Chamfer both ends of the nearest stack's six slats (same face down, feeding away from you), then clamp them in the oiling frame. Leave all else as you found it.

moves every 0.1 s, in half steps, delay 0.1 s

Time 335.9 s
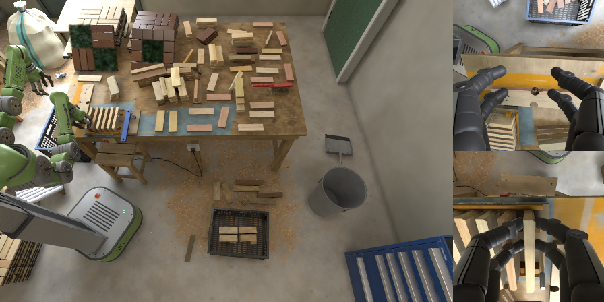C563 R291818452507600500400507497009t519489646i518514646m482514646r482489646e309770379 L229794500500599490498510599062t518539647i518461647m482461646r482538646e234746430

hold
hold
hold
hold
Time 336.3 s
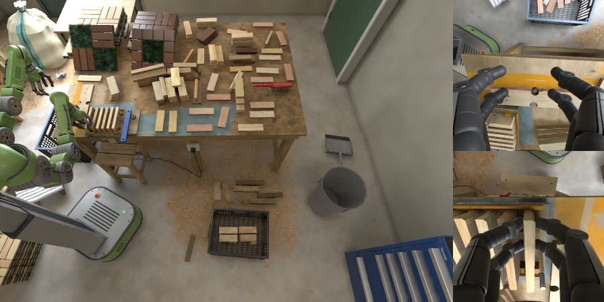C563 R291818451507600500400507497009t519489646i518514646m482514646r482489646e309771378 L229794500500599490498510599062t518539647i518461647m482461646r482538646e234746430

hold
hold
hold
hold
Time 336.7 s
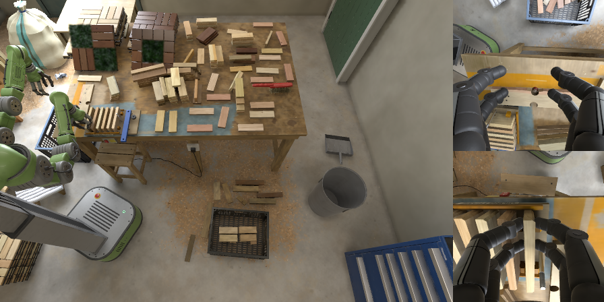C563 R291818451507600500400507497009t519489646i518514646m482514646r482489646e309771378 L229794500500599490498510599062t518539647i518461647m482461646r482538646e234746430

hold
Rt500524488i500463477m500463476
hold
hold
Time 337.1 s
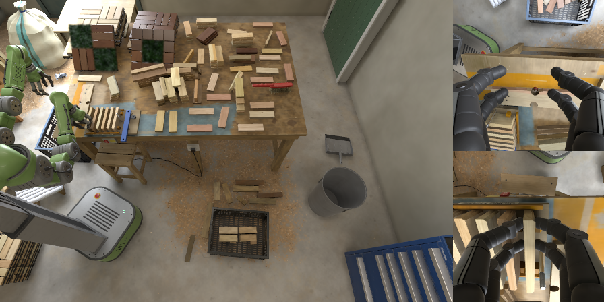C563 R291818451507600500400507497009t519489646i518514646m482514646r482489646e309771378 L229794500500599490498510599062t518539647i518461647m482461646r482538646e234746430

hold
hold
hold
hold
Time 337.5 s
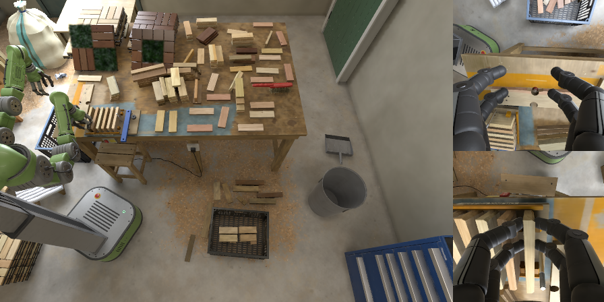C563 R291818451508600500400508497009t519489646i518514646m482514645r482488646e309771378 L229794500500599490498510599062t518539647i518461647m482461646r482538646e234746430

hold
hold
hold
hold
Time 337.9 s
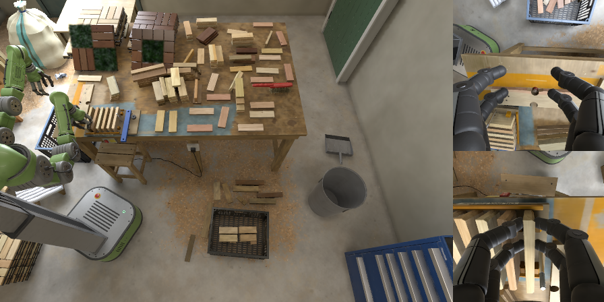C563 R291818451508600500400508497009t519489646i518514646m482514645r482488646e309771378 L229794500500599490498510599062t518539647i518461647m482461646r482538646e234746430

Rt500514493i500478489m500478489r500521490
Rt500501499i500498499m500498499r500502499
Rt500499500i500501500m500501500r500499500
Rt500499500i500501500m500501500r500499500
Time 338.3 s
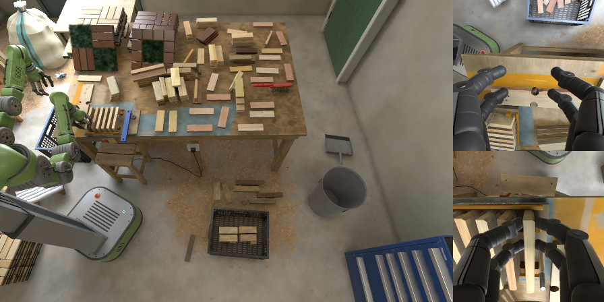C563 R291818451508600500400508497012t519487646i518515646m482515646r482487646e309771378 L229794500500599490498510599062t518539647i518461647m482461646r482538646e234746430

Rt500499500i500501500m500501500r500499500
Rt500498500i500502500m500501500r500498500
Rt500490500i500508500m500508500r500491500
Rt500491500i500509500m500509500r500488500
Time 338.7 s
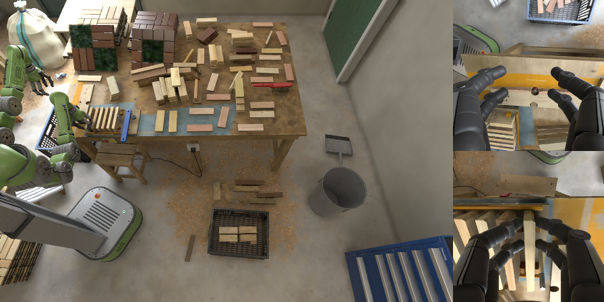C563 R291818451507600500400507497015t519486646i518517646m482517646r482486646e309771378 L229794500500599490498510599062t518539647i518461647m482461646r482538646e234746430

Ri500506500m500507500r500487500
Ri500501500m500501500r500488501
Rt500498500r500488501
Rr500488502
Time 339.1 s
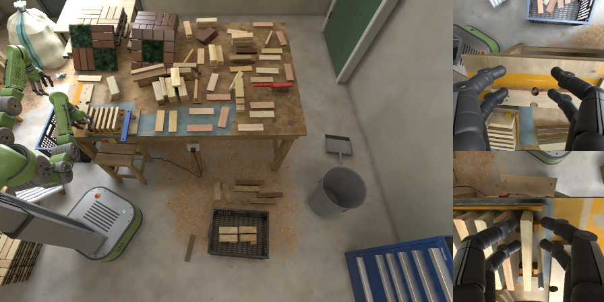C563 R290818451507600500400507497031t519477646i518524646m482524646r482480645e309770378 L229794500500599490498510599062t518539647i518461647m482461646r482538646e234746430

R504500499
R503498497r500488503
Rr500490503
R504498499t500504499i500495499m500495499r500500501
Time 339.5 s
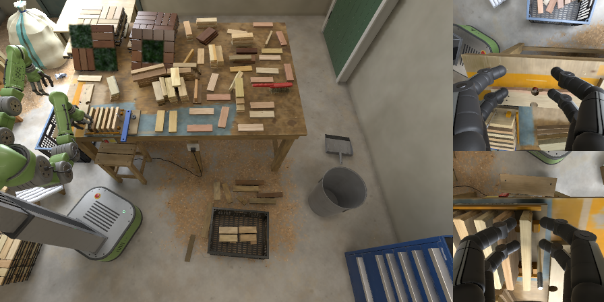C563 R290818451507600500400507497031t519476646i518524646m482523646r482478645e308770378 L229794500500599490498510599062t518539647i518461647m482461646r482538646e234746430

R502490499t500507498i500489497m500490497r500508498
R501472497t500500501i500501501m500501501r500498502
R502456493t500500501i500501501m500501501r500501501
R510454484504500501500t500501500i500499500m500499500r500501500
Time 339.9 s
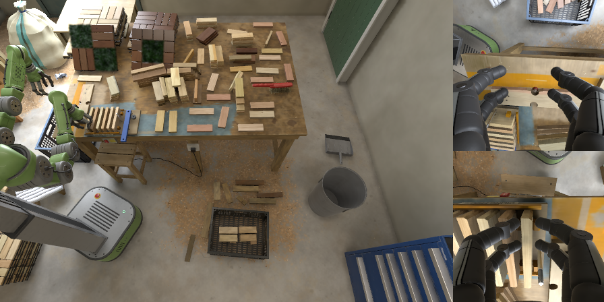C563 R291814451507600500400507497023t519480646i518519646m482519645r482480646e308769379 L229794500500599490498510599062t518539647i518461647m482461646r482538646e234746430

R525468468509500501500t500501500i500500501m500500501r500501500
R548490446514500504500t500503499i500496499m500496499r500504499
R565510430519500506500t500499501i500501501m500502501r500499501
R575522421521500508500
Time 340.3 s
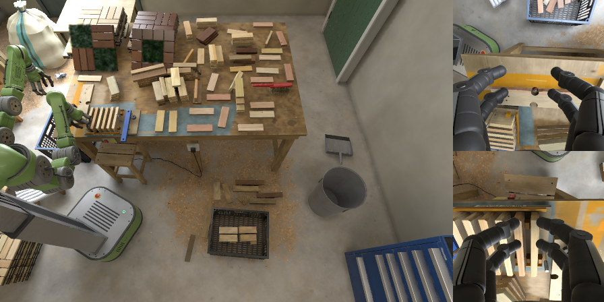C563 R297810444505600508400505497021t519481646i518518646m482518646r482482646e314775366 L229794500500599490498510599062t518539647i518461647m482461646r482538646e234746430

R575528421521500508500m500502501
R565536428518500505500
R550546446516500503500i500501500
R532562464
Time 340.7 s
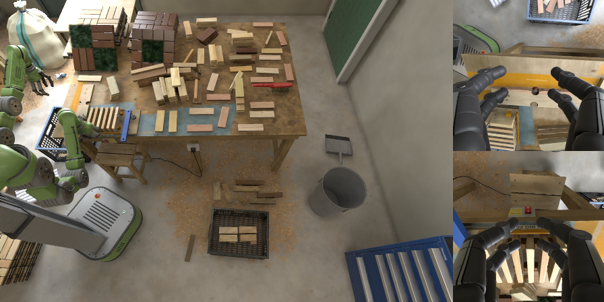C563 R310815431500598521400501498023t519480647i518519647m482520647r482480646e321784348 L229794500500599490498510599062t518539647i518461647m482461646r482538646e234746431

R518576479504500501500
R508588491
R503592497
R500592500
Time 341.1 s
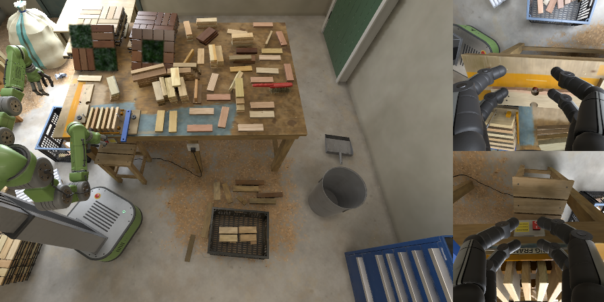C563 R315832426500597526400500498024t519480647i518520647m482520647r482480647e323790335 L229794500500599490498510599062t518539647i518461647m482461646r482538646e233746431

R499586504
R501576515
R499560523
R500540532
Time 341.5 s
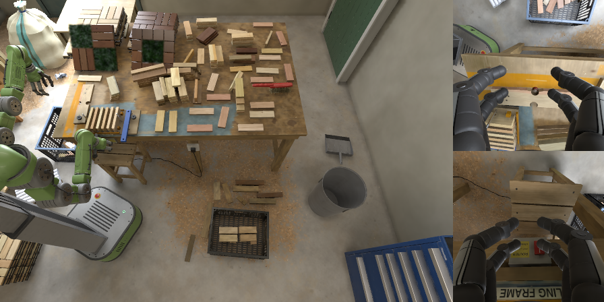C563 R315848428500597525400500498024t519480647i518520647m482520647r482480647e323791335 L229794500500599490498510599062t518539647i518461647m482461646r482538646e233746431

R499524534
R500512532
R500504519
R500496500
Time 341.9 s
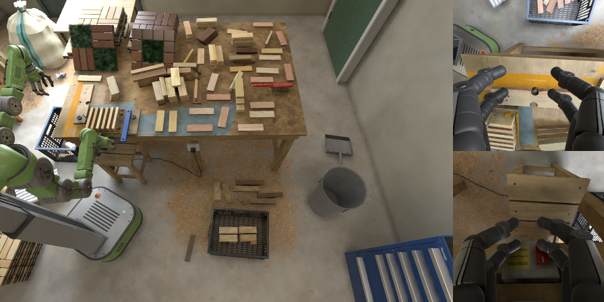C563 R314855435500597525400500498024t519480647i518520647m482520647r482480647e323791342 L229794500500599490498510599062t518539647i518461647m482461646r482538646e233746431

R500488481
R498480463
R495468453
R489450459
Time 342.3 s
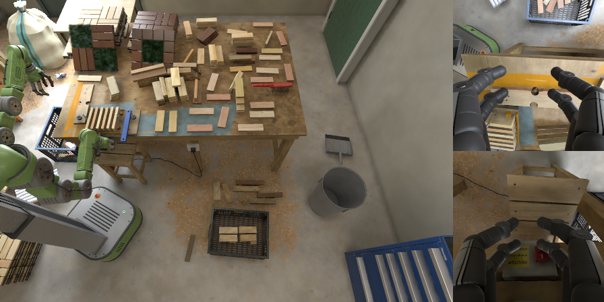C563 R314853432500597526400500498024t519480647i518520647m482520647r482480647e323792338 L229794500500599490498510599062t518539647i518461647m482461646r482538646e233746431

R484438470
R482438477
R484446482
R490462489
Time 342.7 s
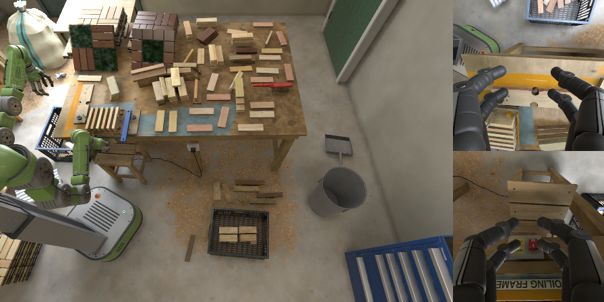C563 R311841425500596526400500498024t519480647i518520647m482520647r482480647e323791333 L229794500500599490498510599062t518539647i518461647m482461646r482538646e233746431

R496480493
R499492496
hold
hold
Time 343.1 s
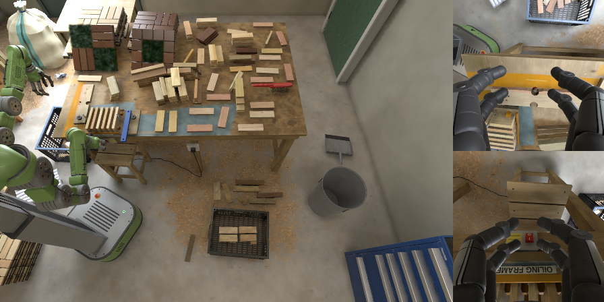C563 R310836423500597526400500498024t519480647i518520647m482520647r482480647e323790333 L229794500500599490498510599062t518539647i518461647m482461646r482538646e233746431

hold
hold
hold
hold
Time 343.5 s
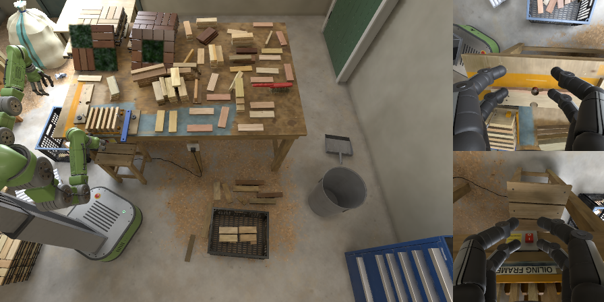C563 R310836423500597526400500498024t519480647i518520647m482520647r482480647e323790333 L229794500500599490498510599062t518539647i518461647m482461646r482538646e233746431

R501488497
R501474497
R499454498
R499436498
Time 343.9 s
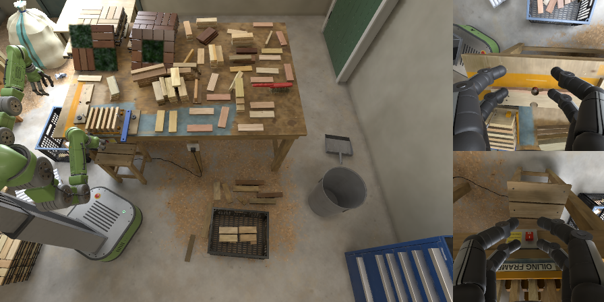C563 R310834423500597526400500498024t519480647i518520647m482520647r482480647e323790333 L229794500500599490498510599062t518539647i518461647m482461646r482538646e233746431

R502418499
R507414502t500498500i500503500m500503500r500497500
R521426512496500501500t500492500i500508500m500508500r500492500
R539446523492500501500
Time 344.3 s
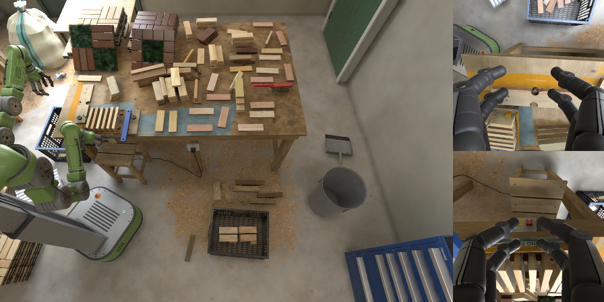C563 R310819424500597526400500498025t519479647i518520647m482520647r482480647e323788337 L229794500500599490498510599062t518539647i518461647m482461646r482538646e233746431

R561470537487500500500
R579486548485500499500
R590496555483500499500
R592498556483500499500
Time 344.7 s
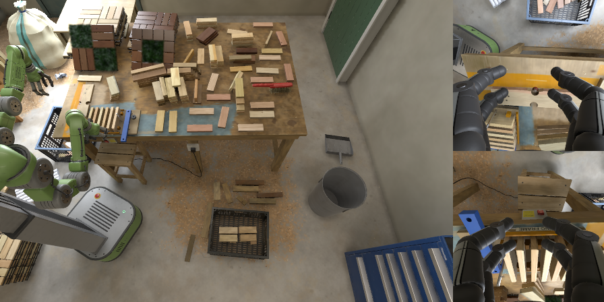C563 R321812431499598518400500498040t519472647i518528647m482528647r482472647e323782349 L229794500500599490498510599062t518539647i518461647m482461646r482538646e233746431

R591500554483500499500
R587500553485500499500
R573504543487500498500
R555508532491500497500
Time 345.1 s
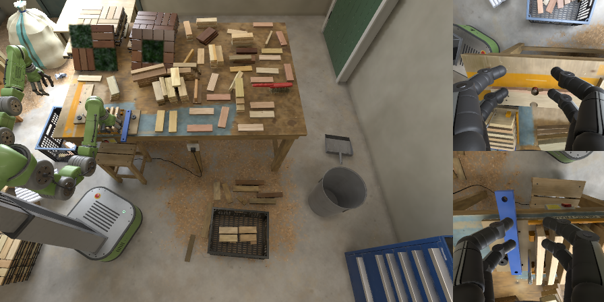C563 R340812443499600505400499497040t519472647i518528647m482528647r482472647e330775367 L229794500500599490498510599062t518539647i518461647m482461646r482538646e233746430

R533512518495500497500
R518510509
R506506500
hold
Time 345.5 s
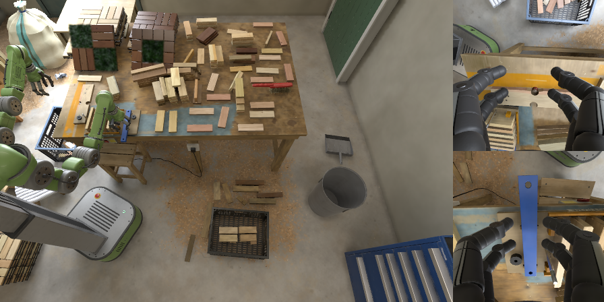C563 R348814448500600500400500497040t519472647i518528647m482528647r482472647e333771374 L229794500500599490498510599062t518539647i518461647m482461646r482538646e233746430

hold
hold
R500504500
R500512500
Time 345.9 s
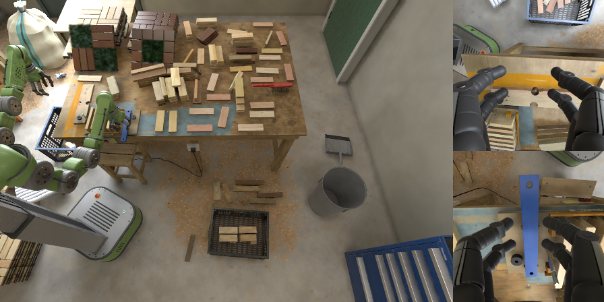C563 R348814448500600500400500497040t519472647i518528647m482528647r482472647e333771374 L229794500500599490498510599062t518539647i518461647m482461646r482538646e233746430

R499522498
R501528497500500500500
R501532497
R501532497
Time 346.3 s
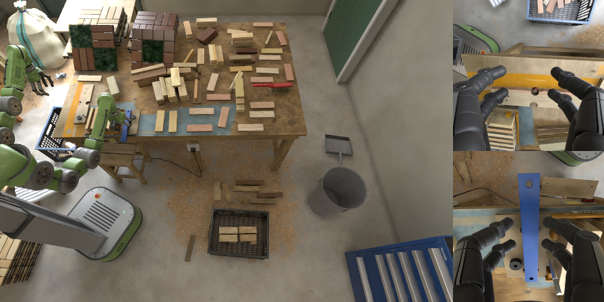C563 R348819448500600500400500497040t519472647i518528647m482528647r482472647e333773374 L229794500500599490498510599062t518539647i518461647m482461646r482538646e233746430

R499526498
R499518498
R499508498
Rt500503500i500497500m500497500r500503500
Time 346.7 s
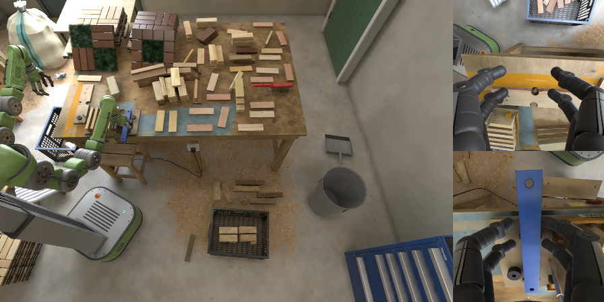C563 R348824448500600500400500498040t519472647i518528647m482528647r482472647e333775373 L229794500500599490498510599062t518539647i518461647m482461646r482538646e233746430

Rt500509500i500491500m500491500r500508500
Rt500507500i500494500m500494500r500506500
Rt500508498i500489497m500488497r500511497
Rt500517493i500475490m500475490r500525490
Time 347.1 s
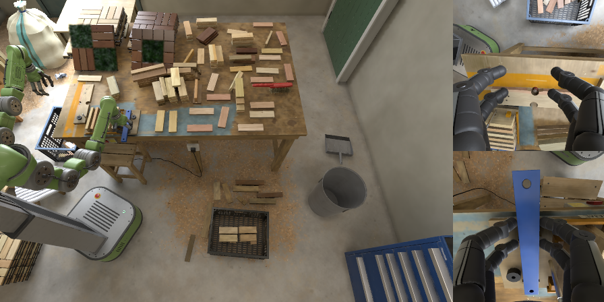C563 R348825448500600500400500497028t519478647i518522647m482523647r482478647e333775373 L229794500500599490498510599062t518539647i518461647m482461646r482538646e233746430

Rt500526487i500463480m500463480r500536481
Rt500527487i500462480m500462479r500537480
Ri500463480m500463480
R501494497r500536481
R501478497
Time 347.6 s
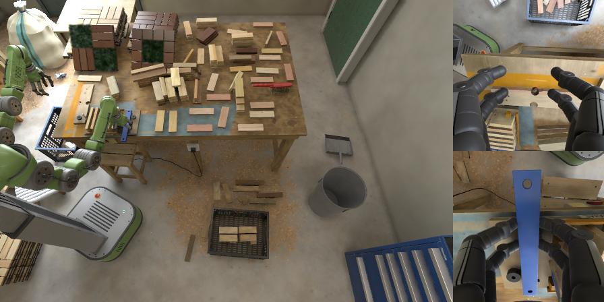C563 R348825448500600500400500498023t519481646i518520646m482520646r482480645e333775373 L229794500500599490498510599062t518539647i518461647m482461646r482538646e233746430

R501458497
R501436496
R499424496500498500500
R496422499500494500500
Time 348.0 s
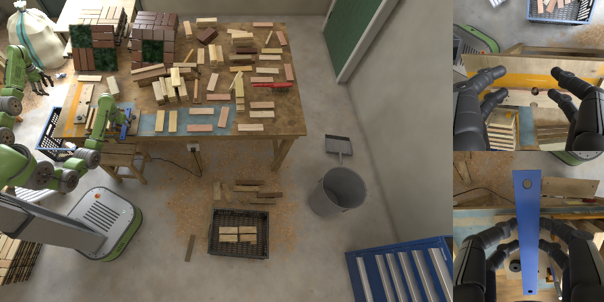C563 R348815448500600501400500497023t519481646i518520646m482520646r482480645e333771374 L229794500500599490498510599062t518539647i518461647m482461646r482538646e233746430

R491428505498484501500
R479448513498462501500
R465468522500442500500
R452486528500424500500
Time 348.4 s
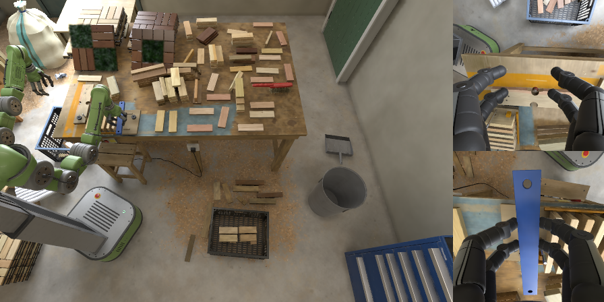C563 R345803450500600500402500479023t519481646i518520646m482520646r482480645e332764378 L229794500500599490498510599062t518539647i518461647m482461646r482538646e233746430

R446494535500412500500
R442498536500408500500
R442498536501408502500
R444498533501408502500
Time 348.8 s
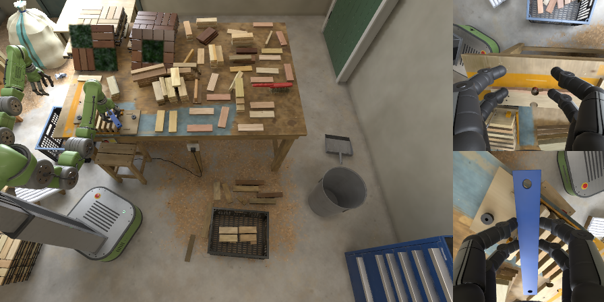C563 R335802457500600499427500432023t519481646i518520646m482520646r482480645e329760383 L229794500500599490498510599062t518539647i518461647m482461646r482538646e233746430

R447498532503412501500
R454498528503424501500
R463498523503438501500
R475498514503458501500
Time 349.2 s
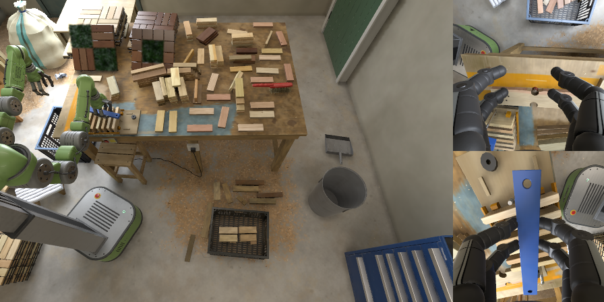C563 R323802464500600499485499401023t519481646i518520646m482520646r482480645e323754389 L229794500500599490498510599062t518539647i518461647m482461646r482538646e234746430

R485498507502474499500
R494498500
hold
R501498497501500502500
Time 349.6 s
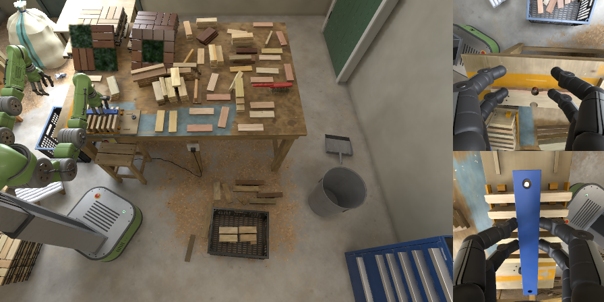C563 R320802466500600500502500400023t519481646i518520646m482520646r482480645e322753390 L229794500500599490498510599062t518539647i518461647m482461646r482538646e234746430

R501498497
hold
hold
hold
R501500497
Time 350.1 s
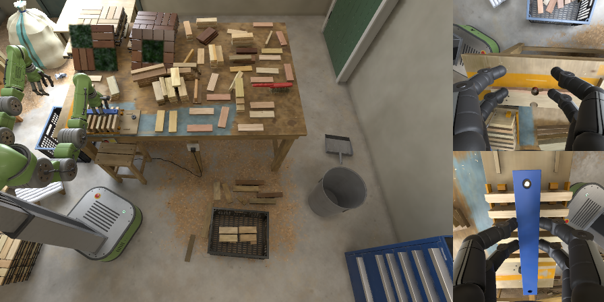C563 R320802467500600500502500400023t519481646i518520646m482520646r482480645e322753390 L229794500500599490498510599062t518539647i518461647m482461646r482538646e234746430

R501502497
R501504497
R499506498
R499508498
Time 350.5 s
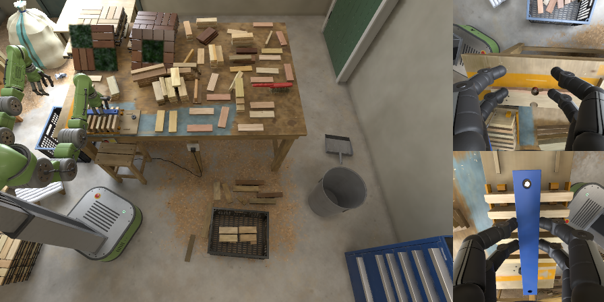C563 R320803467500600500502500400023t519481646i518520646m482520646r482480645e322754390 L229794500500599490498510599062t518539647i518461647m482461646r482538646e234746430

R499510498
R501512496
R501510496
R501506496
